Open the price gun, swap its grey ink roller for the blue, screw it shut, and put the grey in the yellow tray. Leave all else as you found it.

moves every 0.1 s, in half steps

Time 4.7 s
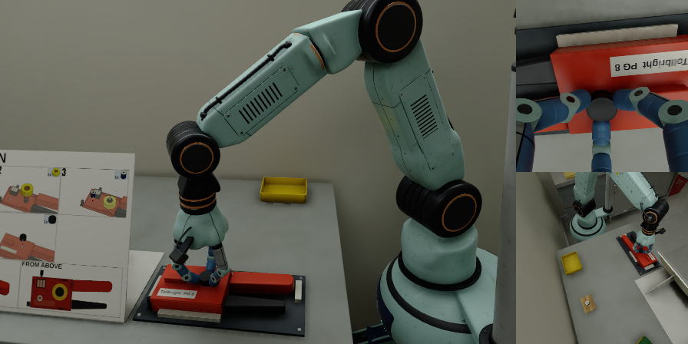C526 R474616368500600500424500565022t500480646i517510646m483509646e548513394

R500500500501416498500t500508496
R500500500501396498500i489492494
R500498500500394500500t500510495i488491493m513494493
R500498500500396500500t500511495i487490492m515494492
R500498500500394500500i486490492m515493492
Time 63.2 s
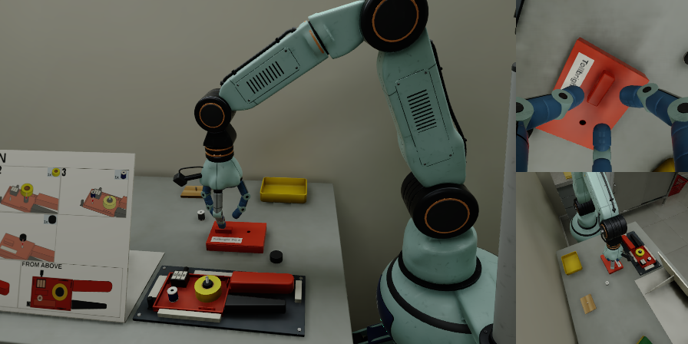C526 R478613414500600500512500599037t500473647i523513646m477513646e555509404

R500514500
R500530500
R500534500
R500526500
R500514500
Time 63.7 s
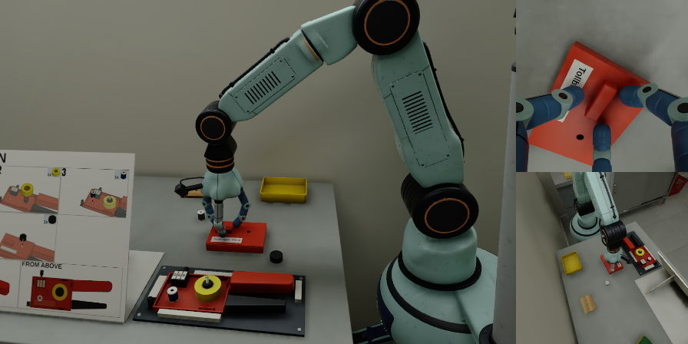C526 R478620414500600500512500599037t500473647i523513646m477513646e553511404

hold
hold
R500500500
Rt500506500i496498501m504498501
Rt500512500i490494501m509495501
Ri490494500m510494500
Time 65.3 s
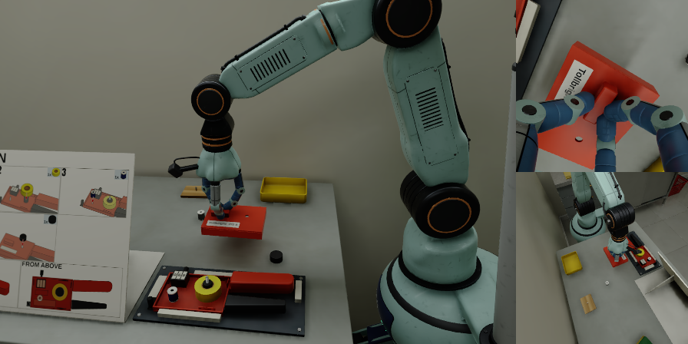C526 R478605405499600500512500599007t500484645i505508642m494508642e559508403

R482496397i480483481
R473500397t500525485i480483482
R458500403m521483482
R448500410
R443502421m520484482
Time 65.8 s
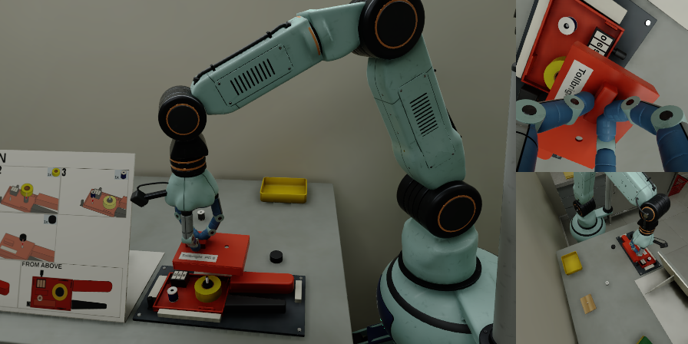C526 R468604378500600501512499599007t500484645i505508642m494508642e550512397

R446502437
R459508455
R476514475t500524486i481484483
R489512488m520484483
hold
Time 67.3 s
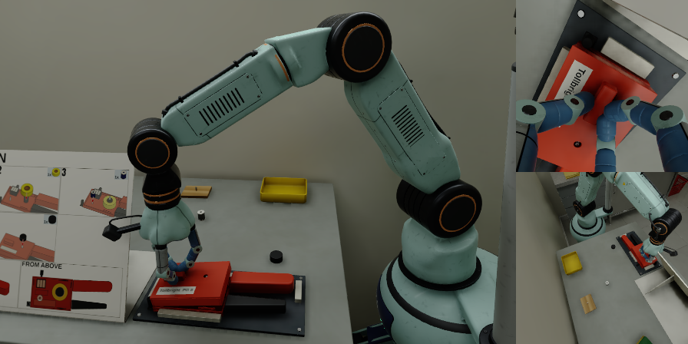C526 R460615370502600496511503599007t500484645i505508642m494508642e537520393

R500506500
R500506500
Rm520484483
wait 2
R500498500
R500494500
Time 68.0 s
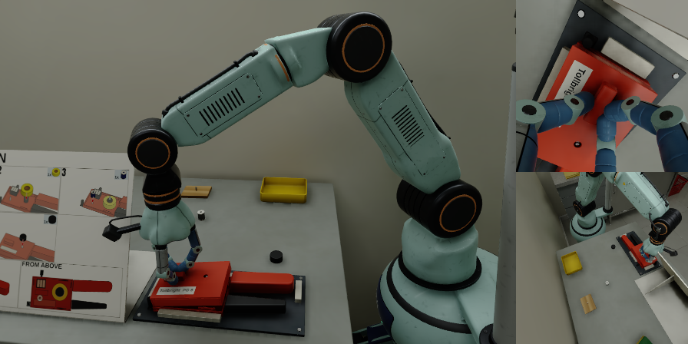C526 R460615370502600497511503599007t500484645i505508642m495508642e537520393

R500494500
R500496500
Rm519484483
hold
R500500500499500502500
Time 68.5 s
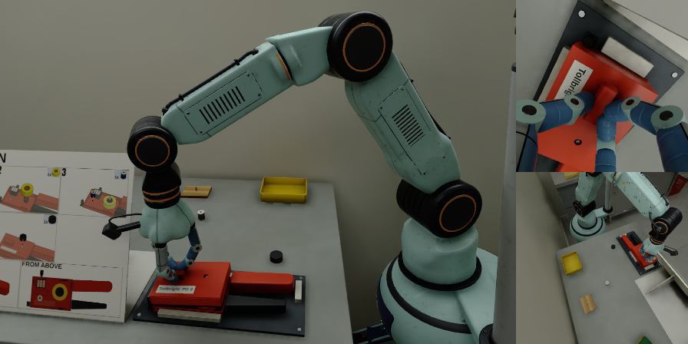C526 R460614370502600496511503599007t500484645i505508642m494508642e537519393

R502500501501500508500
R504502501503500513500
R506506499
R501510498500498503500
R497508500
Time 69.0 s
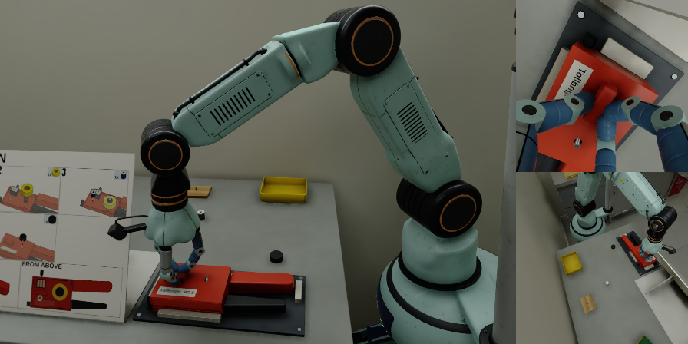C526 R460616370496600497510503599007t500484645i505508642m494508642e540517393

hold
hold
R500500500t500519490i485488488m515488488
Rt500507497i495495496m505496496
Rt500499500i501500500m499500500
Rt500497500i503502500m497502500
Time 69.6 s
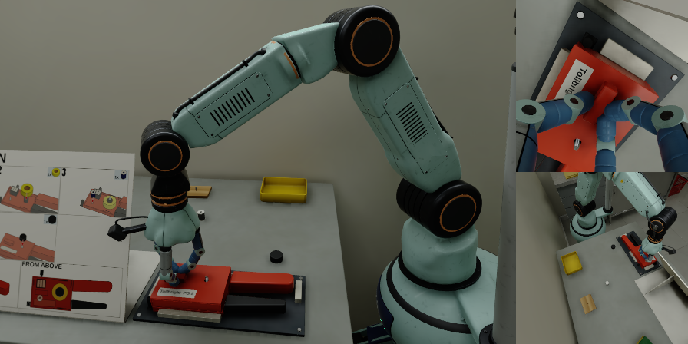C526 R460616370496600497510503599009t500483646i506509642m493508642e540518393

Rt500495499i504502500m496502500
Rt500491500i511504502m489504502
Rt500491500i513504503m488504503
Rt500495501i512503504m489503504
Ri508502503m493502503
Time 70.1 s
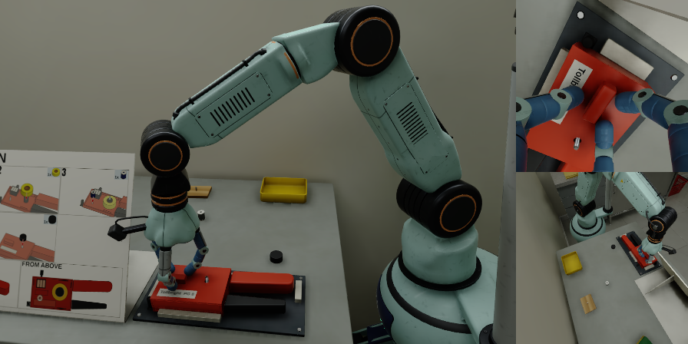C526 R460616370496600497510503599032t500472646i518513645m481513645e540518393

Rm496501502
Rm497500500
Ri502500500m498500500
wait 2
R500486500i499499500m501500500
R503472503t500504499i494497498m505497498
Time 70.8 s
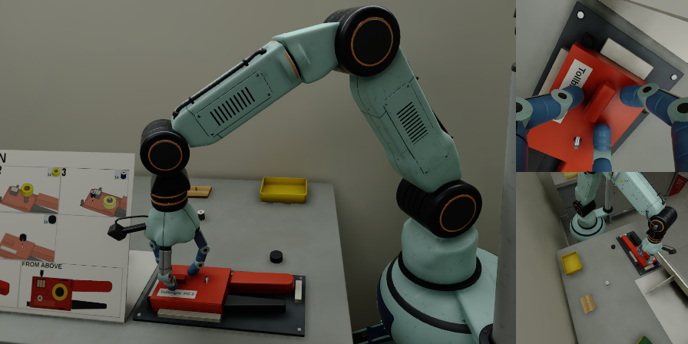C526 R460615370496600497510503599038t500473646i523514646m477513647e540517393

R515470507500494500500t500501500i500499500m501500500
R528478513500486500500t500505499i494497498m506496498
R537488518501476498500t500499501i502501501m498501501
R542496522501470498500
R552500528501468498500
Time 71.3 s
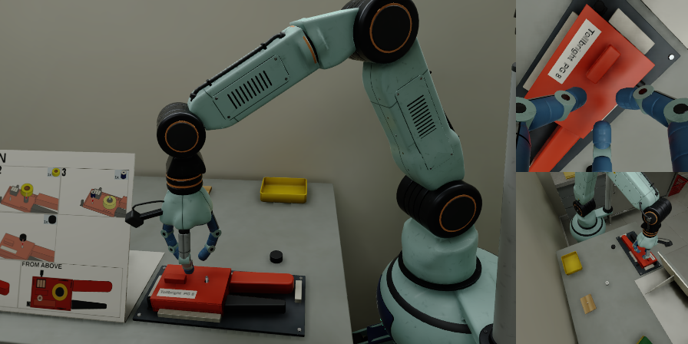C526 R468610374496600497493503600032t500475647i520512646m480512646e548513396

R563500531501468498500
R568500533503466497500
R567500532504466498500
R566500534503466500500
R567500535501466498500
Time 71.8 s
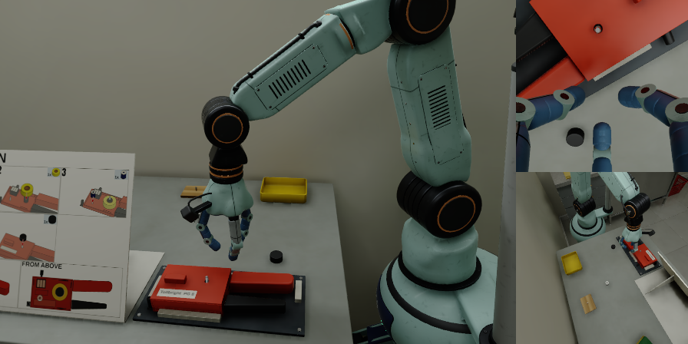C526 R486609383497600498462501593035t500474647i522513646m478513646e564506400

R566500534503466497500
R566500534503466497500
R559502529503468497500
R552504525503468497500
R542514522503470497500
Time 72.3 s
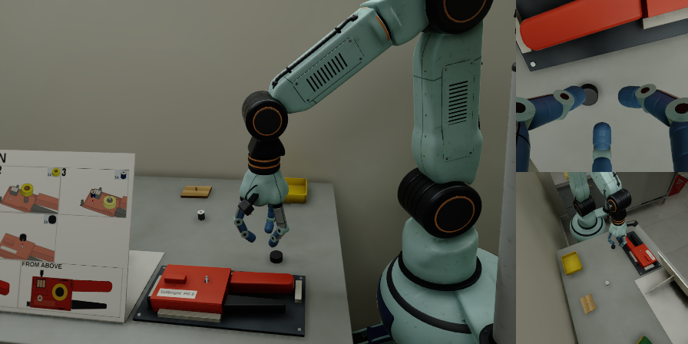C526 R502610391499600499435501576035t500474647i522513646m478513646e578503403

R533524517503474500500
R519534511503478500500
R509534505501482498500
R502522501501490498500
hold
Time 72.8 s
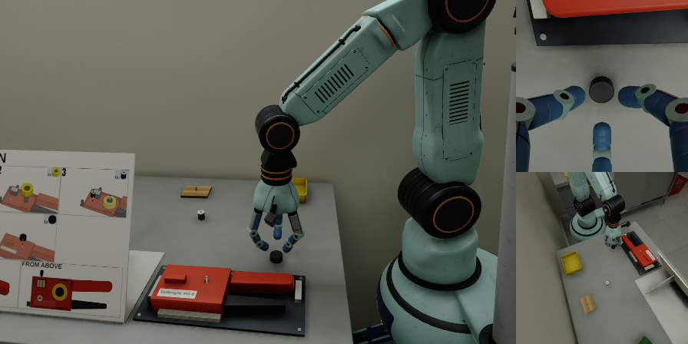C526 R507617394500600500422500562035t500474647i522513646m478513646e578503402

hold
hold
R498512499
R501524498
R500526500
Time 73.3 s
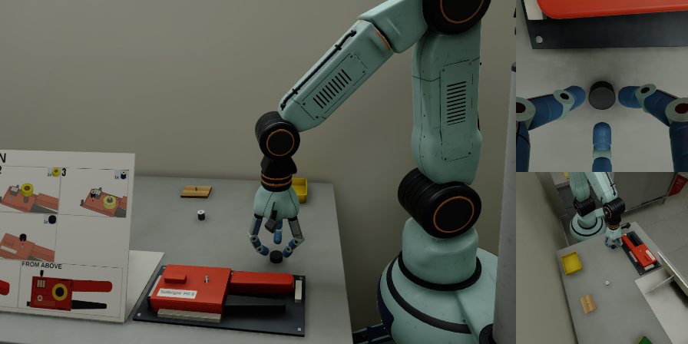C526 R508621394500600500422500563035t500474647i522513646m478513646e576504402

R500522500
R500520500
R500516500
R500510500
hold
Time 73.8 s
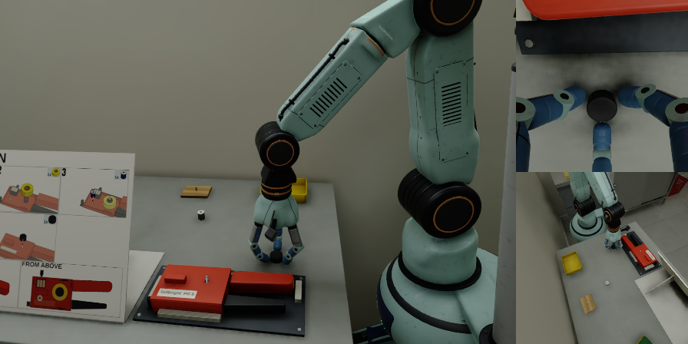C526 R507625394500600500422500563035t500474647i522513646m478513646e573504402

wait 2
Rt500506500i496498500m504498500
hold
Rt500506500i496498500m504497500
Rt500504500i496497500m504497500
Rt500504498i497498498m504498498
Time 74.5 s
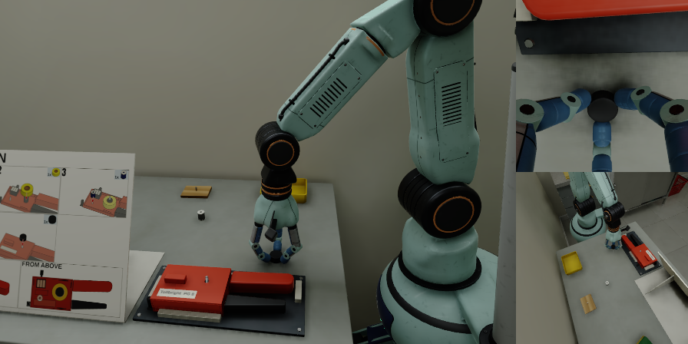C526 R507625394500600500422500563025t500480647i518511647m482511647e573504402

Rt500508496i491494495m510495495
Rt500513494i485491492m515491492
Rt500512494i484491492m515491492
R500490500i485492493
R500472500i486493493
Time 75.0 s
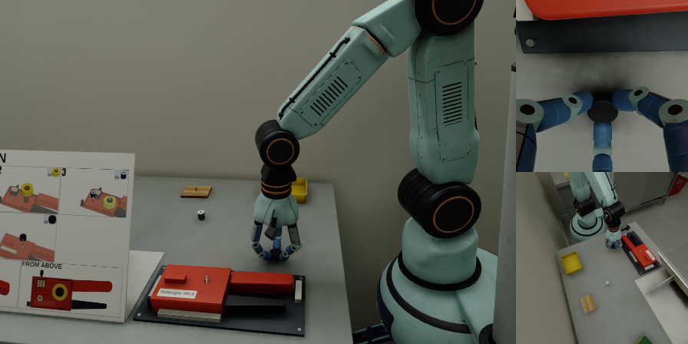C526 R507623394500600500422500563022t500482646i517509645m483511646e573504402

R500450500m515490492
R500432500
R495428496500498500500
R488438490500494500500
R479456485498486499500
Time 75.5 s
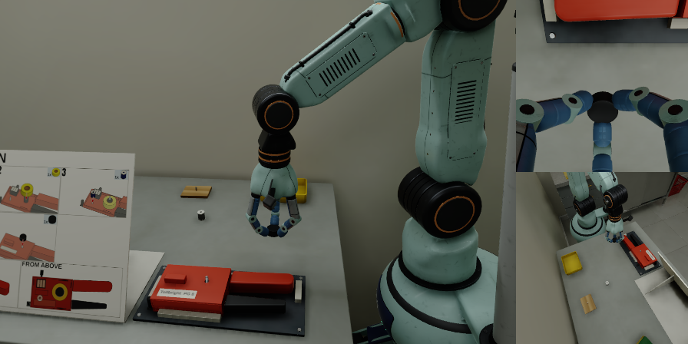C526 R506606392499600500420499560022t500482646i516509645m483510646e583503403

R474478481500476497500
R469492477501468498500
R465498473500466500500
R462500471499466502500
R459500471500466500500
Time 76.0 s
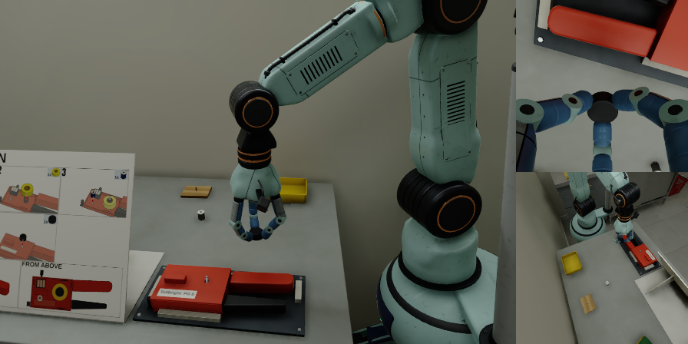C526 R496604385500600500406500533022t500482646i516509645m483510646e575504402

R459500471500466500500
R460500470500466500500
R462500471499466502500
R461500472499466502500
R460500470500466500500
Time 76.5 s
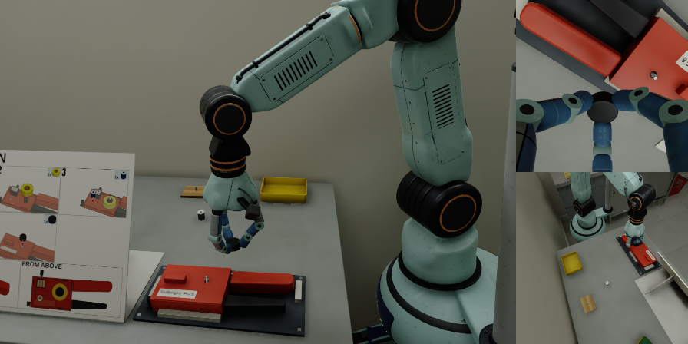C526 R485604377500600500400500501022t500482646i516509645m483510646e564506400

R460500470500466500500t500511495i485494493
R462500471500466500500
R462500471499466502500
R465500473499470502500
R473500480500478500500
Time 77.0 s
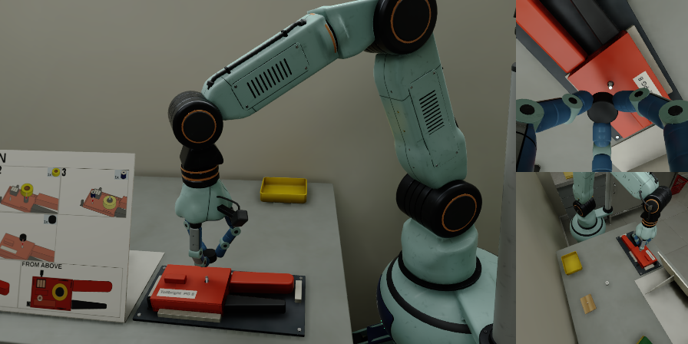C526 R475604369500600500404500471022t500482646i516510645m483510646e554510396

R483500489500486500500
R493500496
R498500499
hold
hold
R500512500i487492493m516490491
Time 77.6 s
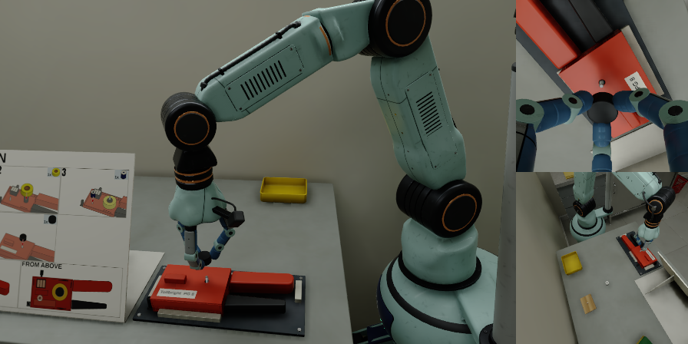C526 R474604368500600500406500466022t500482646i516510645m482510646e551511395

R503526500
R503530500
R503528500
R502524501
R500520500
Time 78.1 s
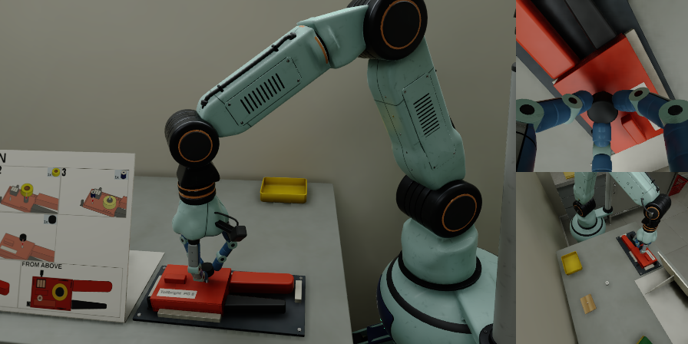C526 R474611368500600500406500467022t500482646i516510645m483510646e549512394

R500516500
R500512500
R500506500
hold
hold
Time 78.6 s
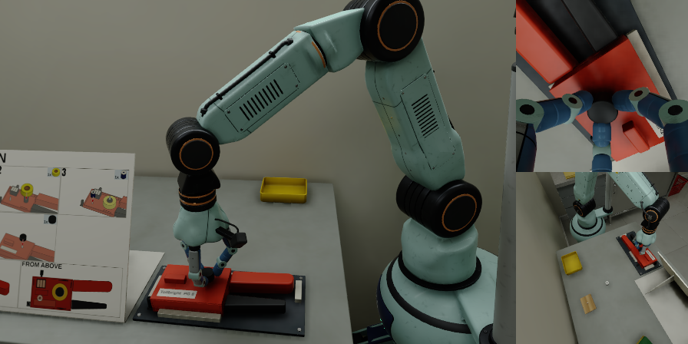C526 R474614368500600500406500467022t500482646i516510645m483510646e549513394

R500504500
R500506500
R500506500
R500504500500506500500
R500502500500546500500
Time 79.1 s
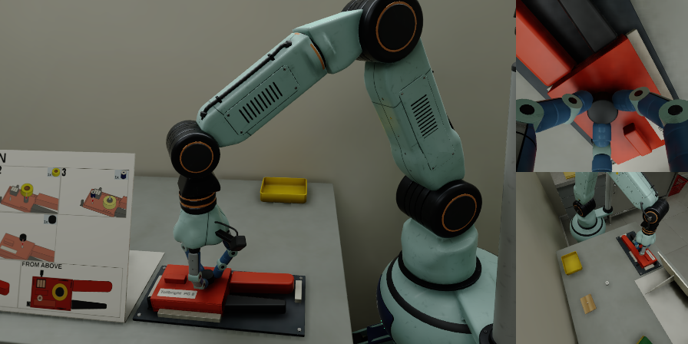C526 R474615368500600500404500473022t500482646i517509646m483510645e548513394

R500500500500588500500
R500500500499606502500
R500500500499610502500i485494493
R500500500499610502500
R500500500498608499500
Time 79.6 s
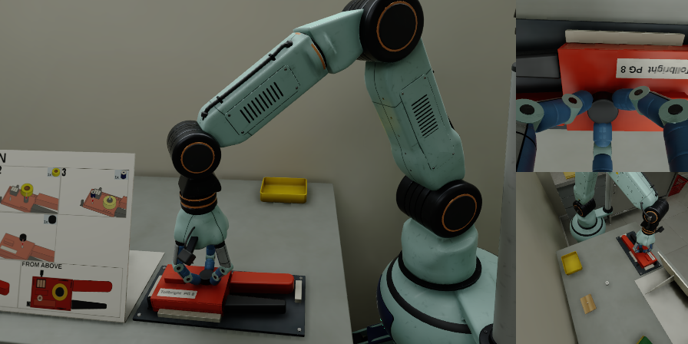C526 R474615368500600500425500567022t500482646i517509646m484510645e548513394

R500500500498610499500
R500500500499610502500
R500500500499610502500
R500500500500610500500i484494492m514490492
R500500500500608500500
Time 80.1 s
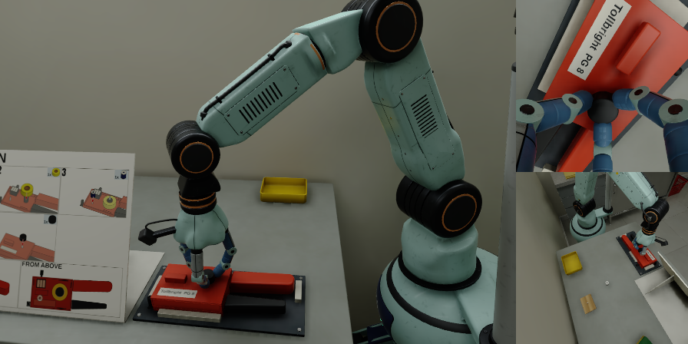C526 R474615368500600500510500600022t500482646i517509646m484510645e548513394

R500500500499608502500
R500500500499610502500
R500500500500602500500
R501500498500564500500
R501500498500522500500
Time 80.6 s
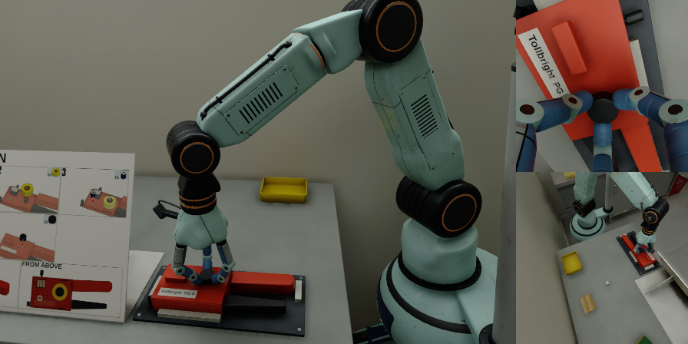C526 R474615368500600500584500554022t500482646i517509646m484510645e548513394

hold
R500500500
Rt500508497i487496495m510492495
R500500500500498500500t500503499i496499498m504497498
R500500500500492500500t500499500i501500500m499501500
R500500500500478500500t500497500i503501500m497502500
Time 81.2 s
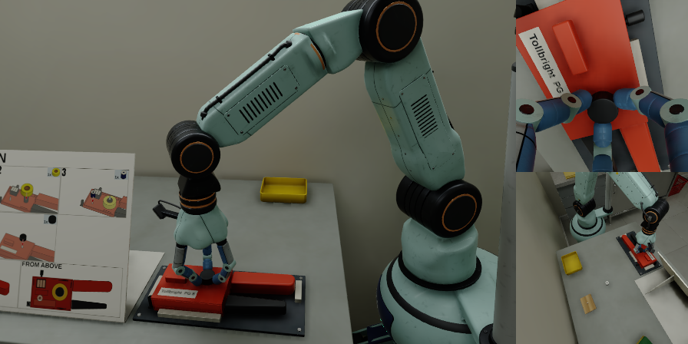C526 R474615368500600500582500558025t500481646i518510646m482511645e548513394

R500500500500460500500t500496500i503502500m497502500
R500500500500430500500
R500500500502406501500t500497500m499500500
R500500500502396501500t500498500i501501500m499500501
R500500500501394498500t500498500i501501500m498500501
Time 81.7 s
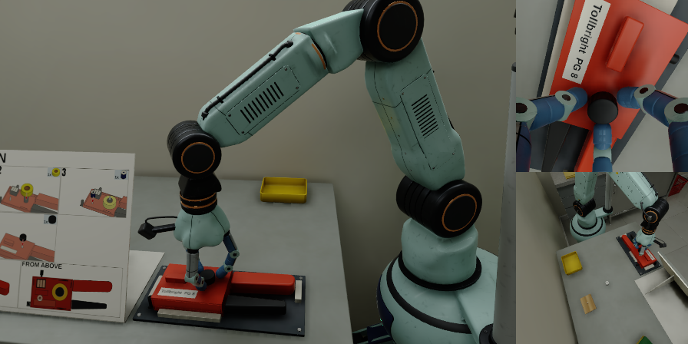C526 R474615368500600500517500598032t500476646i521512646m480512646e548513394

R500500500501394498500t500498500
R500500500500396500500
R500500500500394500500m499501500
R500500500500392500500
R500500500500392500500
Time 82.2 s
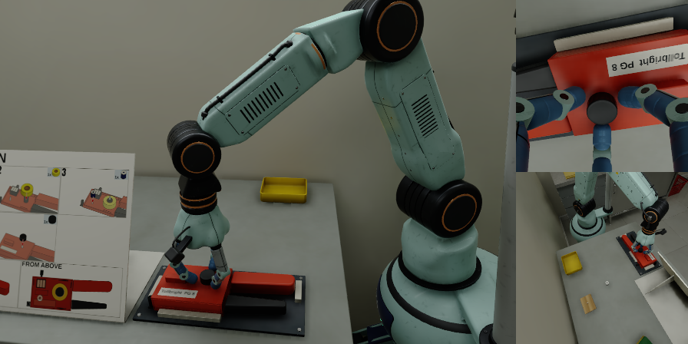C526 R474615368500600500426500567035t500474646i522513646m478513646e548513394

R500498500501394498500
R500500500501394498500
R500500500500394500500
R500500500500394500500
R500498500500394500500
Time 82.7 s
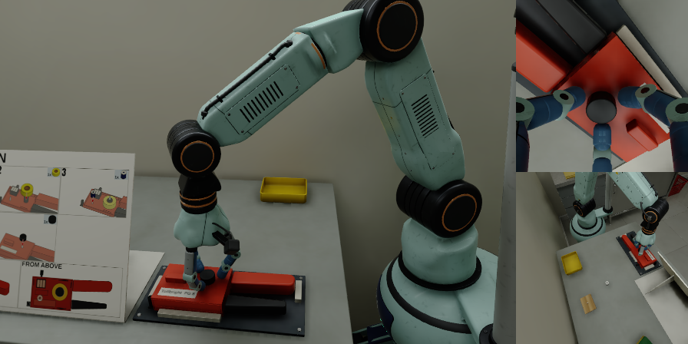C526 R474615368500600500404500473035t500474646i522513646m478513646e548513394

R500500500501394498500
R500500500503394500500
R500500500500394500500
R500498500500394500500
R500500500500394500500
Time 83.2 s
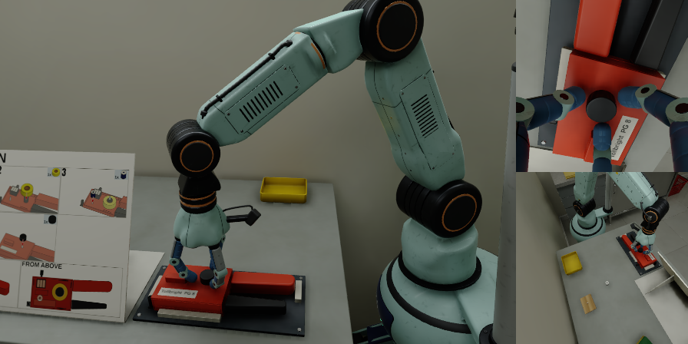C526 R474615368500600500471500404035t500474646i522513646m478513646e548513394

R500500500500394500500
R500500500502394501500
R500498500502394501500
R500500500501394498500
R500500500501394498500
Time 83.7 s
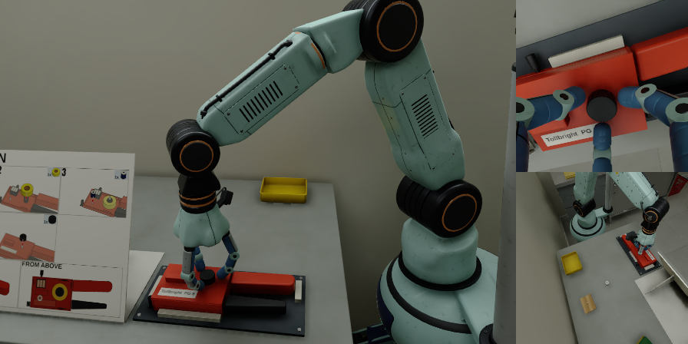C526 R474615368501600500565500424035t500474646i522513646m478513646e548513394

R500500500500394500500
R500498500500394500500
R500500500502394501500
R500500500502400501500
R500500500500438500500
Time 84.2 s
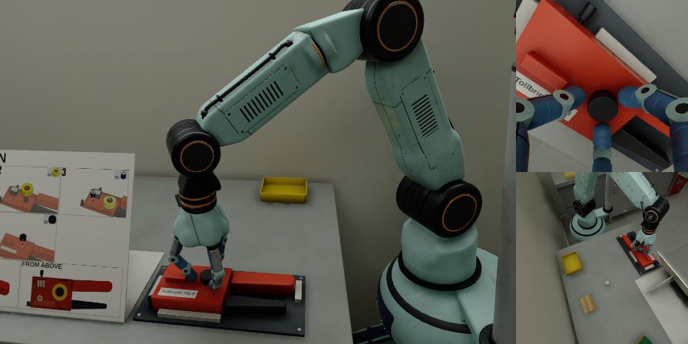C526 R474615368500600500600500504035t500474646i522513646m478513646e548513394

R500500500500480500500
hold
hold
Rt500504500i497498500m504498500
hold
Rt500504500i497498500m504498500
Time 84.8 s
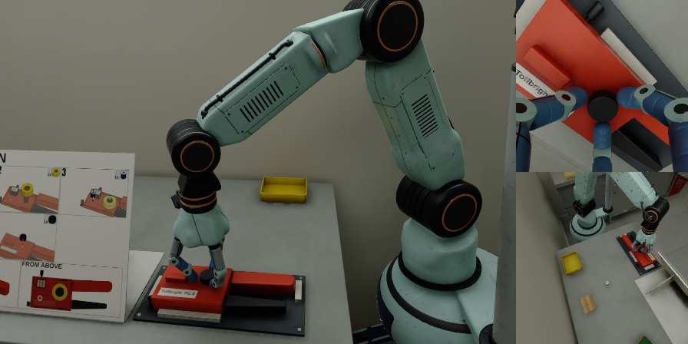C526 R474615368500600500599500513032t500476646i521512646m479512646e548513394

Rt500504500i496498500m504497500
Rt500504500
Rt500501499i498499499m502499499
Rt500504498i494496497m506497497
Rt500507496i490494494m510494494
R500500500500524500500t500508496i489493494m511494494
R500500500500568500500m510494495
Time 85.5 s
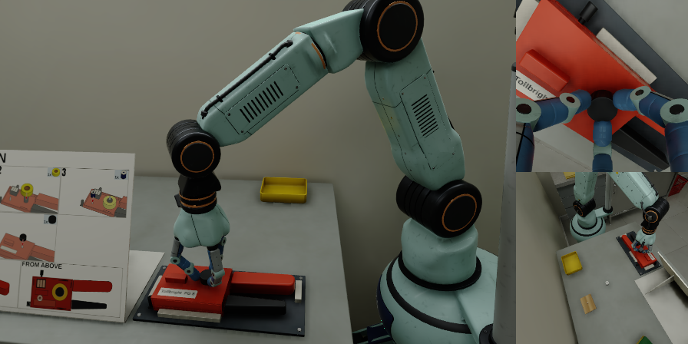C526 R474615368500600500600500498023t500481645i518509645m484510645e548513394

R500500500500600500500
R500500500500610500500t500508497i489495495m509493495
R500500500499610502500t500510496i487494494m511492494
R500500500499608502500t500511495i485494493m512491493
R500498500498612499500
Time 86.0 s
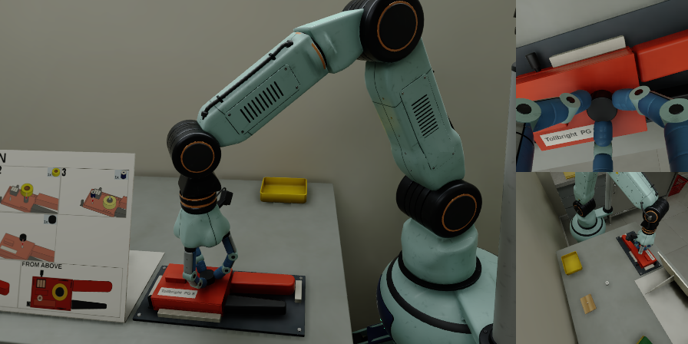C526 R474615368500600500559500419022t500481645i517509645m484510645e548513394

R500500500498612499500m512490493
R500500500500610500500
R500498500500608500500
R500498500499610502500
R500500500499610502500
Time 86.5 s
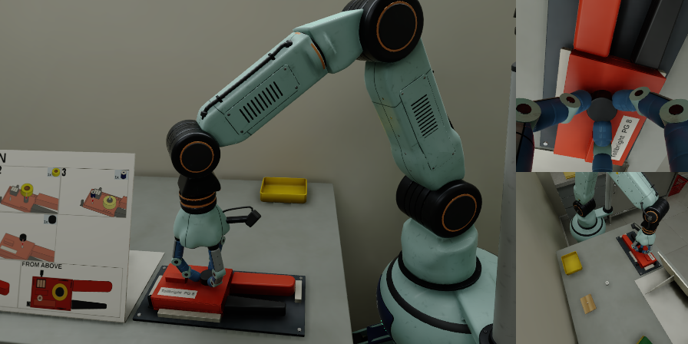C526 R474615368500600500459500409022t500481645i517510645m484510645e548513394

R500500500500608500500
R500500500498608499500
R500500500499610502500
R500498500499610502500
R500498500500610500500
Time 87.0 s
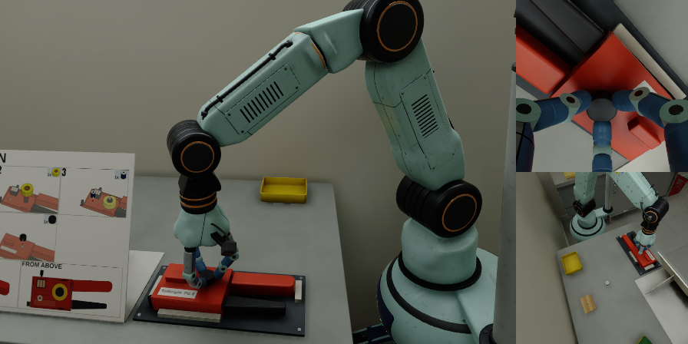C526 R474615368500600500400500500022t500481645i516510645m484510645e548513394

R500500500500610500500
R500500500499610502500
R500500500499608502500i487493494
R500500500499610502500
R500500500500612500500
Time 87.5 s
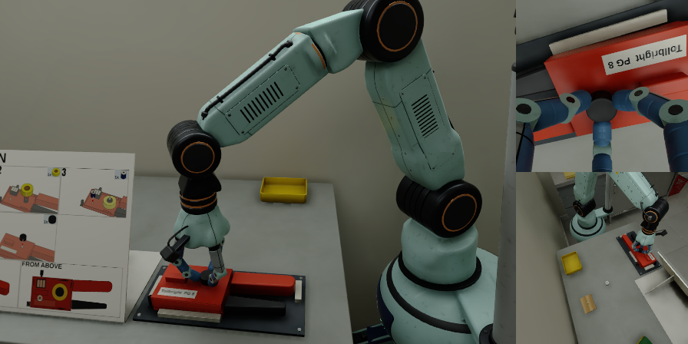C526 R474615368500600500440500580022t500481645i516509645m484510645e548513394

R500500500498610499500
R498500499499608502500
R498500499499610502500
R500500500500612500500
R500500500500612500500
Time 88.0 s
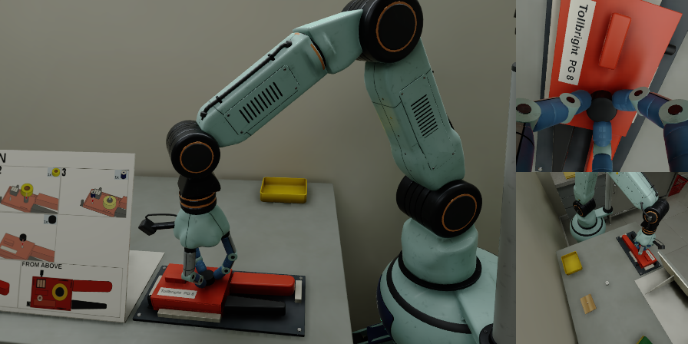C526 R474615368500600500549500587022t500481645i516509646m484510645e548513394

R500500500500608500500
R500500500499586502500
R500500500500540500500
R500498500500510500500
hold
R500500500
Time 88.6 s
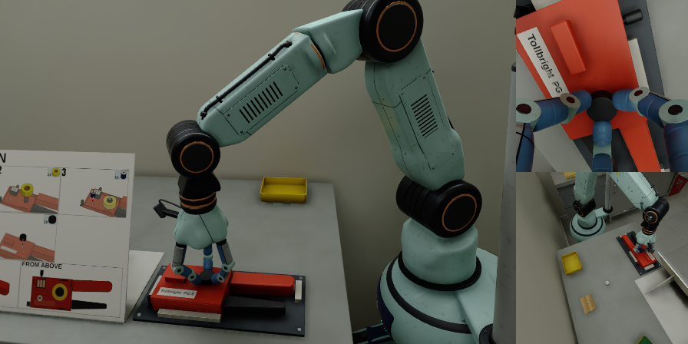C526 R474615368500600500584500554022t500481645i517509646m484510645e548513394

R500500500500498500500t500506498i493496497m506495497
R500500500500496500500t500501500i499500500m501500500
R500500500500486500500t500498500i502501500m498501500
R500500500500470500500t500497500i503502500m497502500
R500500500500446500500
